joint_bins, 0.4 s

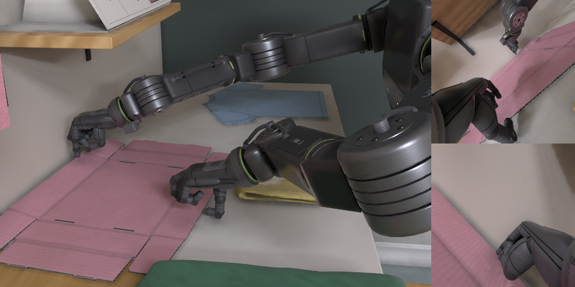R joints 74 4 -85 51 19 -47 71, 748 7 29, 40 2 -91, 91 5 40, 0, tips 18 37 68, 15 40 104, 5 37 62, -8 34 56, -19 32 51. L joints 76 66 -104 136 6 -62 89, 471 190 16, 34 -4 -94, -93 13 -34, 27, tips 13 -12 91, 13 -67 92, 5 -37 63, -8 -34 56, -18 -33 50. Torso joints 616. Base. Camera 326 925 429, 13 -92 -37, -99 -14 -1

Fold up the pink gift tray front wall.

126 126 128 124 126 131 129 0 128 128 128 128 128 128 128 128 128 128 128 128 128 128 128 121 128 128 128 110 128 137 87 128 128 128 128 128 128 128 128 128 128 128 128 128 128 128 128 128 128 128
